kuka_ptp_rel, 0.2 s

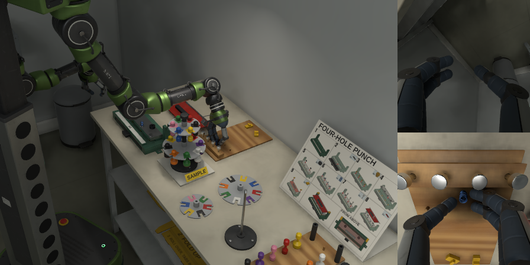R joints 27 21 71 -40 -87 -97, 518 -517 830, 0 0 -100, 32 95 0, 19, tips 0 -19 146, 12 17 146, -12 18 146. L joints -17 2 96 -35 -106 -48, 506 168 830, 34 0 -94, -41 90 -15, 32, tips 0 25 145, 12 -24 147, -12 -24 146. Torso joints 675. Base. Camera -893 -1330 2038, 68 44 -58, 56 -83 2

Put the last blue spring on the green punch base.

R: PTP_REL {A1 0.06, A2 -0.04, A3 0.05, A4 0.01, A5 0.03, A6 -0.05}
R: GRIP(12.0)
R: SET_thumb({thumb_x 0.0, thumb_y 4.0, thumb_z 0.2})
R: SET_index({index_x 0.0, index_y -3.6, index_z 0.3})
R: SET_middle({middle_x 0.0, middle_y -3.5, middle_z -0.1})
L: GRIP(40.1)
L: SET_thumb({thumb_x 0.0, thumb_y 4.4, thumb_z 0.1})
L: SET_index({index_x 0.0, index_y -5.2, index_z 0.1})
L: SET_middle({middle_x 0.0, middle_y -4.1, middle_z 0.1})
